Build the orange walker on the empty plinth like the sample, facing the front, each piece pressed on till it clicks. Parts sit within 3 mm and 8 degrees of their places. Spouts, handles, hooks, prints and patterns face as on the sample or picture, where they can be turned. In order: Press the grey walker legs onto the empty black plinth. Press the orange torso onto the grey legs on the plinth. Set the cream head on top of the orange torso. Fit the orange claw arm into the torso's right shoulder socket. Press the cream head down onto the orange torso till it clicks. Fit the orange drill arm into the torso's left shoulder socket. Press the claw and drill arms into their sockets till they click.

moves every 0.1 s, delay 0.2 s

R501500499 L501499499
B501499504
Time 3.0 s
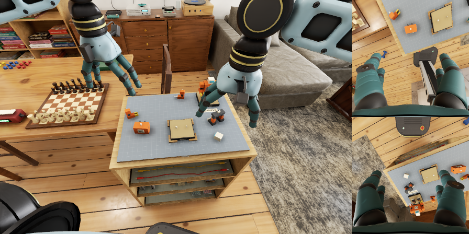C548 R529569317500600500403500526112t519434631i519566631m481566631r481434631e591526275 L453563339500600500597500474112t519566631i519434631m481434631r481566631e393522292

B505495514
B511489528
L502500499 B516484542
R503500500 B520481553
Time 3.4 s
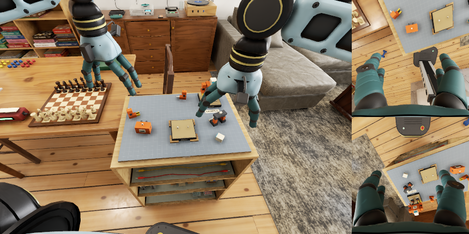C548 R529569318500600500403500526112t519434631i519566631m481566631r481434631e592526275 L453563339500600500597500474112t519566631i519434631m481434631r481566631e395522293

B523478562
B526476569
B527475573
B527475573
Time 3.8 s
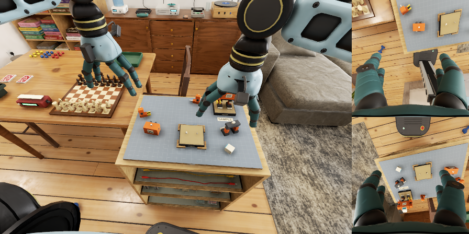C548 R529569318500600500403500526112t519434631i519566631m481566631r481434631e591526271 L453563339500600500597500474112t519566631i519434631m481434631r481566631e394522294

B526475570
B525477565
B522480558
B518483548
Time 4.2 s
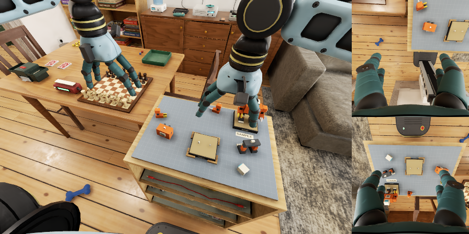C548 R528569317500600500403500526112t519434631i519566631m481566631r481434631e591526275 L453563339500600500597500474112t519566631i519434631m481434631r481566631e393522292

B513487535
B508492522
hold
hold
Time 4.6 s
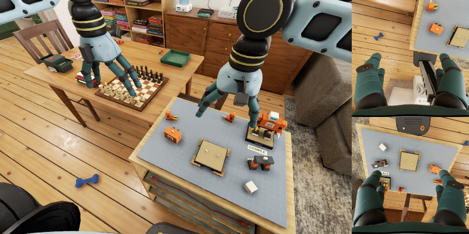C548 R528569317500600500403500526112t519434631i519566631m481566631r481434631e590526274 L452563338500600500597500474112t519566631i519434631m481434631r481566631e393522292

hold
hold
hold
hold
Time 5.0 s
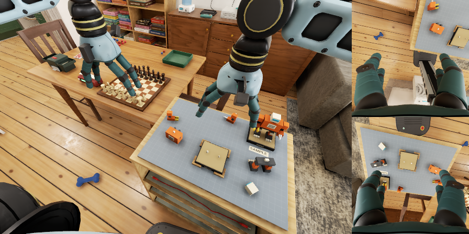C548 R529569317500600500403500526112t519434631i519566631m481566631r481434631e591526275 L453563339500600500597500474112t519566631i519434631m481434631r481566631e394523293

hold
hold
R508505497500506500500t500507500i500493500m500493500r500507500 L505505499500506500500t500493500i500507500m500507500r500493500
R519512496500515500500t500512500i500488500m500488500r500512500 L512512500500515500500t500488500i500512500m500512500r500488500
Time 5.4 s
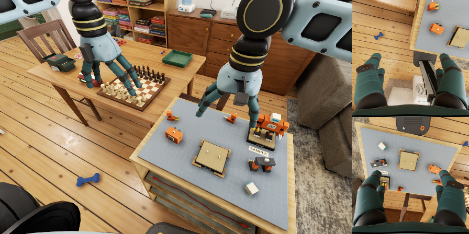C548 R529569317500600500403500526112t519434631i519566631m481566631r481434631e591526275 L453563339500600500597500474112t519566631i519434631m481434631r481566631e393522292

R537524494500529500500t500511500 L524524502500529500500t500488500i500512500m500512500r500488500
R552534492500541500500t500511499i500489499m500489499r500511499 L534533503501541500500t500489500i500511500m500511500r500489500
R562542490500549500500t500511500i500489500m500489500r500511500e542517466 L541541503501549500500t500489500i500511500m500511500r500489500e523502523
R567545489500553500500t500511500i500489500m500489500r500511500e540519461 L543544503500553500500t500489500i500511500m500511500r500489500e528503526
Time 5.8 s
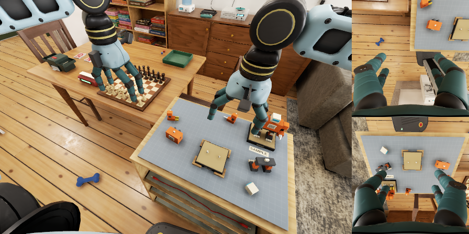C548 R537575316500600500412500548093t519446631i519555631m481555631r481445631e596528272 L458569340500600499588500452093t519554631i519445631m481445631r481555631e396523295

R567546489500555500500t500512500i500488500m500488500r500512500e536521459 L544546504500555500500t500495500e531506527
R566546489500554500500t500512500i500489500m500489500r500511500e531523460 L544546504500556499500t500478497i500534495m500534495r500466495e534510528
R559546490500549499500t500511500i500489500m500489500r500511500e524522465 L544547504500556499500t500494500i500509500m500509500r500491500e535514527
R549545491500541499500t500505500i500490500m500490500r500510500e517520472 L543546504501556499500t500477495i500534491m500534491r500466491e537517526
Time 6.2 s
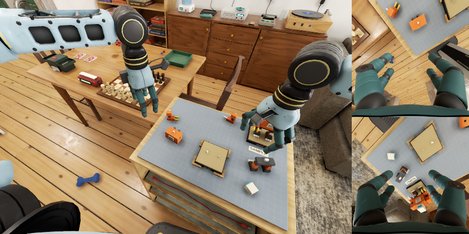C548 R560591313499600500461500592066t519460631i519542631m481542631r481458631e611535258 L473585342499600499540500408071t519543631i519456631m481456631r481544631e405524304

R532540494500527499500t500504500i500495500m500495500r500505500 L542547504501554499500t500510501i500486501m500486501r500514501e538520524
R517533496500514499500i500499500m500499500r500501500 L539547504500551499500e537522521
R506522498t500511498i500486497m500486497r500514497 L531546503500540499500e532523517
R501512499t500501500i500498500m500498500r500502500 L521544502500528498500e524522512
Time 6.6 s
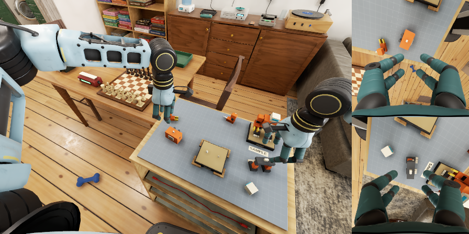C548 R576607311499600500506500600049t519468631i519533631m481533631r481467631e618542247 L488602343499600500473499404040t519531630i519475630m481475630r481525630e418529314

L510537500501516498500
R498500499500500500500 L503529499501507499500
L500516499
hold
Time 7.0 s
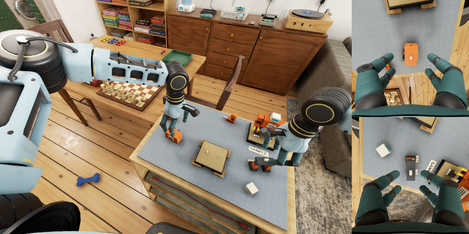C548 R578612311500600500508500600042t519470631i519529631m481529631r481471631e618544247 L496617344500600499443499418067t519542631i519459631m481459631r481541631e427536318

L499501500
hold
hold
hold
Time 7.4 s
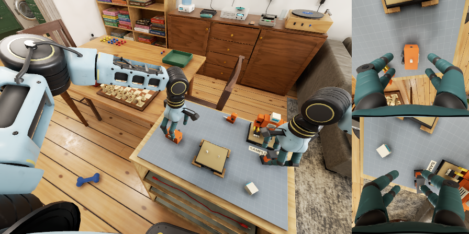C548 R577611311500600500508500600045t519469631i519531631m481531631r481469631e618544247 L496620344500600500442500418067t519542631i519458631m481458631r481542631e428539319

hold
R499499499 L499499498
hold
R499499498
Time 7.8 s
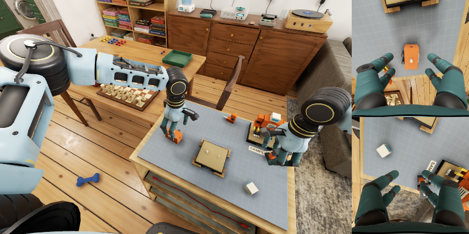C548 R577611311500600500508500600045t519469631i519531631m481531631r481469631e618544247 L496620344500600500442500418067t519542631i519458631m481458631r481542631e428538319

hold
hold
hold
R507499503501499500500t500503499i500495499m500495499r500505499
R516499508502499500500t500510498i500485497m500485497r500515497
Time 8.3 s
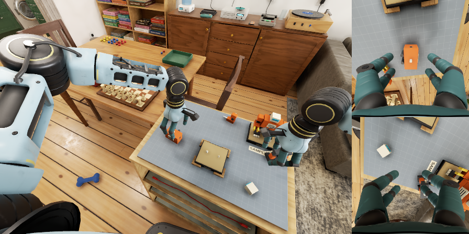C548 R577611310500600500508500600045t519469631i519531631m481531631r481469631e618544247 L496619344500600500442500418067t519542631i519458631m481458631r481542631e428538319

R532499515504497500500t500505499i500492498m500492498r500508498
R543500520506496499500t500498501i500503501m500503501r500497501
R544500520506496499500
R536500517505497499500t500496501i500507501m500507501r500493501 L499499499
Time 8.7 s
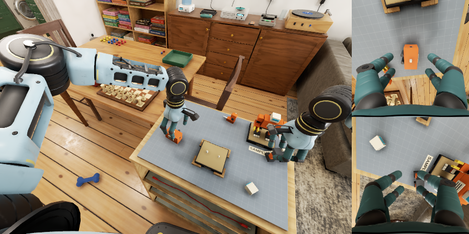C548 R585611314500600503506497600029t519476630i519521629m481521629r481479629e619545245 L496619344500600500442500418067t519542631i519458631m481458631r481542631e428538319

R521499510504498499500
R509499504i500501500m500501500
hold
hold
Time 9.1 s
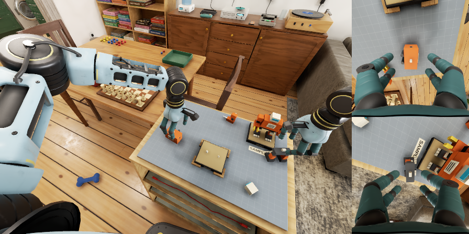C548 R597611320500600508502492600042t519471631i519529631m481529631r481471631e620546243 L496619344500600500442500418067t519542631i519458631m481458631r481542631e428538319

hold
R498504499
R498510500
R498520500e498502507
R499527500t500505500i500495500m500495500r500505500
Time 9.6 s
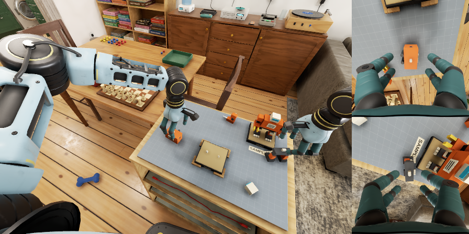C548 R597612320500600509502491600042t519471631i519529631m481529631r481471631e620547243 L496619344500600500442500418067t519542631i519458631m481458631r481542631e428538319

R499528500500500500500
R500525499t500505500i500495500m500495500
R499516499t500505500i500495500m500495500r500505500
R499509499t500505500i500495500m500495500r500504500
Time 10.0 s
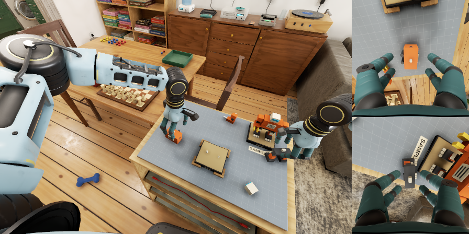C548 R597622321500600509502491600034t519475631i519525631m481525631r481474631e619549245 L496620344500600500442500418067t519542631i519458631m481458631r481542631e428539319

Rt500505500i500495500m500495500r500504500
Rt500505500i500495500m500495500r500504500
Rt500501500i500495500m500495500r500504500
Ri500500499m500501500r500504501
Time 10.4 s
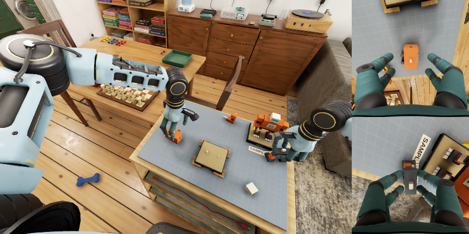C548 R597625321500600509502491600025t519480631i519521631m481521631r481478631e619550245 L496620344500600500442500418067t519542631i519458631m481458631r481542631e428539319

Rt500510496i500485495m500486495r500513496
Rt500529485i500461476m500461476r500538477
Rt500540471i500447452m500447451r500551453
R499498498t500542468i500446444m500447444r500552446
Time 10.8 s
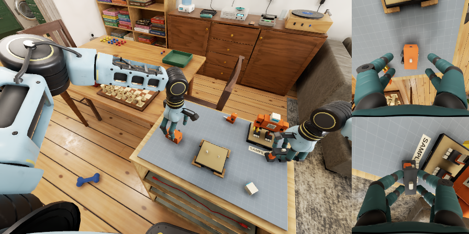C548 R597625321500600509502491600022t519481631i519520631m481520631r481481631e619550245 L496620344500600500442500418067t519542631i519458631m481458631r481542631e428539319

R499494496t500540469m500447444
R498488494500499500500t500540471r500551448
R493478489500494500500
R487469486500485500500
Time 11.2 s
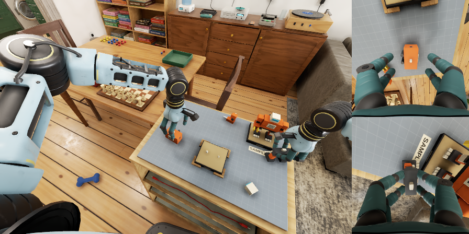C548 R597625320500600509502491600018t519484629i519518631m481518631r481484630e620549244 L496620344500600500442500418067t519542631i519458631m481458631r481542631e428538319

R475467488500471500500
R466472494500459500500
R458482500500450500500e494492517
R455491504500446500500e491492524
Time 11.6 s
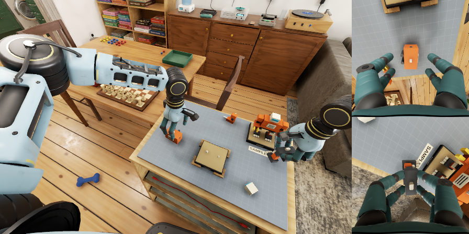C548 R591615316498600509479491597018t519484629i519518631m481518631r481484630e620547242 L496620344500600500442500418067t519542631i519458631m481458631r481542631e428539319

R454497505500445500500e489495528 L499500500
R454499504500445500500e487497530
R455499504500445500500e485497531
R455499504500445501500
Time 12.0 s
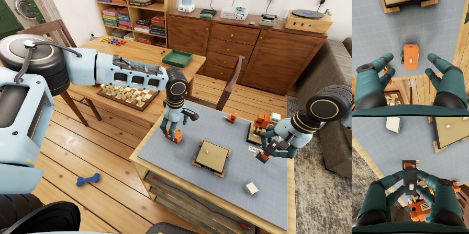C548 R577611317494600506429491570018t519484629i519518631m481518631r481484630e618545248 L496620344500600500442500418067t519542631i519458631m481458631r481542631e428539319

R454499504500445501500
R454499504500445501500
R454499504500444500500e475501534
R454499504500444500500e472500534
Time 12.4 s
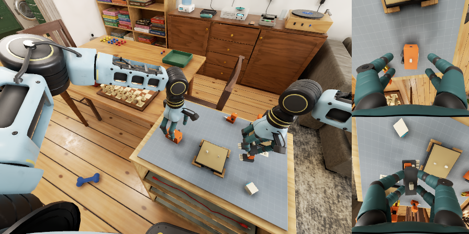C548 R561611319491600501401491508018t519484629i519518631m481518631r481484630e612544259 L496619344500600500442500418067t519542631i519458631m481458631r481542631e428538319

R455500504500445500500e469500533
R456501504500447501500e469503530
R463506503500455501500e472506525
R472510501501466501500e477506519
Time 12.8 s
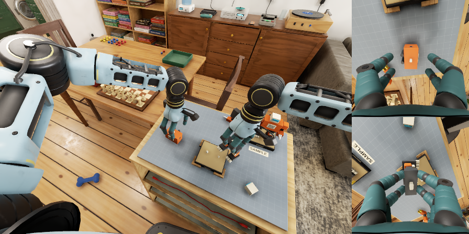C548 R543611321494600493424491435018t519484629i519518631m481518631r481484630e600545274 L496620344500600500442500418067t519542631i519458631m481458631r481542631e428539319

R484512500501480501500t500539472i500447443m500447443r500550447e485507512
R493511499501491500500
hold
R500502499
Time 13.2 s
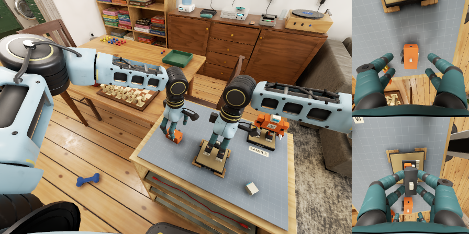C548 R534614321496600491454490412018t519484629i519518631m481518631r481484630e594546278 L496619344500600500442500418067t519542631i519458631m481458631r481542631e428538319

R500500499
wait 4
R501499499
hold
hold
hold
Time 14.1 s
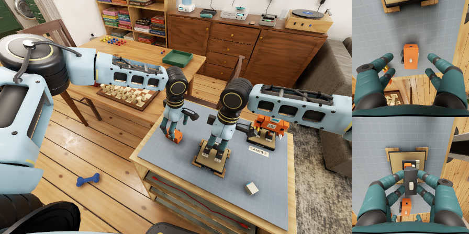C548 R533616322496600492456491411018t519484629i519518631m481518631r481484630e594547279 L496619344500600500442500418067t519542631i519458631m481458631r481542631e428538319

R500501499500499501500 L500504499
R501502499 L499510500
R502503499500499501500 L499520501
R502504499500499501500t500539473m500447442 L499528501t500496500i500504500m500504500r500496500
R501505499500499501500 L499529500
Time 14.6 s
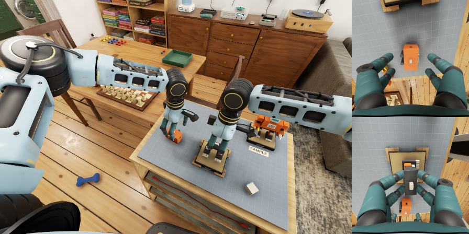C548 R533616322495600492457490410018t519484629i519518631m481518631r481484630e594547278 L496622344500600500442500418067t519542631i519458631m481458631r481542631e428539319

R501506499500499501500 L499525499t500495500i500504500m500504500r500495500
R501508498 L500516499t500495500i500504500m500504500r500496500e506507502
R500510498 L500509498t500495500i500505500m500505500r500495500e504503501
R500512498 L500503499t500495500r500495500e504501501
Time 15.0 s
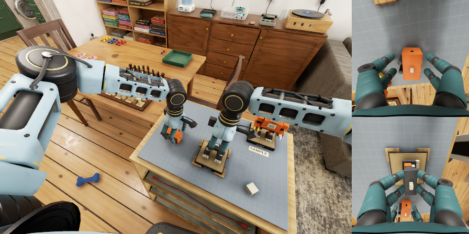C548 R534619321494599491458490410018t519484629i519518631m481518631r481483630e595549278 L495632345500600500442499418060t519538631i519462631m481462631r481538631e430544320

R500513499 Lt500495500i500505500m500505500r500495500
R501514499 Lt500495500i500505500m500505500r500495500
R501516499t500540470i500447445m500447445 Lt500495500i500505500m500505500r500495500
Lt500495500i500505500m500501500r500494500
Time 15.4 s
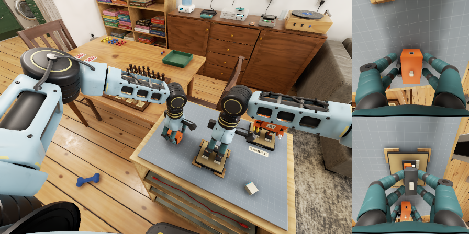C548 R534622322494600492458490410018t519484629i519518631m481518631r481484630e595550279 L496634345500600500442500418049t519532631i519467631m481466631r481533631e431545321

R501514499 Lt500494500i500506500r500500499
R501509498 Lt500499500i500506500
R501504498 Li500506500m500501500
R501500498 Li500506499
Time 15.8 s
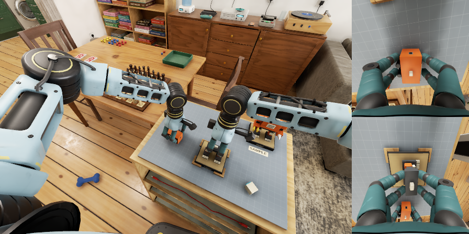C548 R534622323494600492458490410018t519485629i519519630m481519631r481484629e595551280 L496634346500600500442500418038t519526632i519472632m481466632r481531631e432546322

R501497498 Lt500490497i500513496m500513497r500487498
R501496498 Lt500471488i500537481m500541483r500459484
Lt500458475i500553458m500558461r500443461
L500499498t500455470i500555448m500561451r500441451
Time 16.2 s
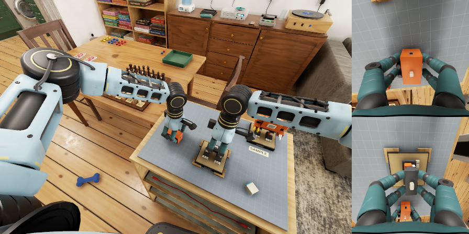C548 R534621321494599491458490410018t519485629i519519630m481519631r481484629e595550278 L496634345500600500442500418032t519525631i519477631m481468631r481530631e431545320

Lt500457471
Lt500457472i500555447r500443452
hold
hold
L500499498
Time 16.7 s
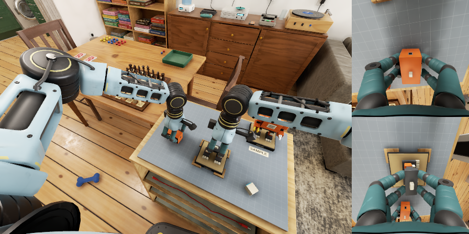C548 R534621321494599492458490410018t519485629i519519630m481519631r481484629e595550278 L495634344500600500442500418030t519523630i519477631m481468631r481528630e431545320

L501499498
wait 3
R500498499t500532481i500452463m500452463r500544465
R500499499t500512495i500480492m500480492r500518492
Rt500499500i500501500m500501500r500499500
Rt500497500i500503500m500503500r500497500
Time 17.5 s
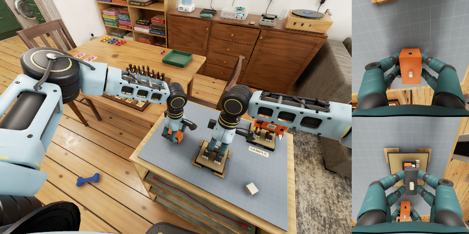C548 R534621321494599491458490410018t519484629i519519631m481519631r481484630e595550278 L496634344500600500442500418030t519523630i519477631m481468631r481528630e431545320

Rt500496500i500505500m500505500r500496500
R501498498t500487501i500512500m500512500r500487501 L500499498
R500490498t500486502m500512500r500487501 L501493498
R500480498500501500500t500490502i500507500m500508500r500490501 L505485496t499458473
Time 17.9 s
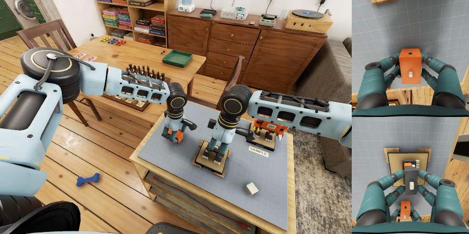C548 R534621321494599491458490410031t519478629i519525631m481525631r481478630e595550278 L496634344500600500442500418030t519523630i519477631m481468631r481528630e431545320

R502467493500506500500m500503500 L517472489501499500500
R505457485500513500500e512479488 L530461480501498500500
R512453471500526500500e522476477 L545452471501496500500e528476498
R517456458500539500500e531477466 L555449465501495500500e540475496
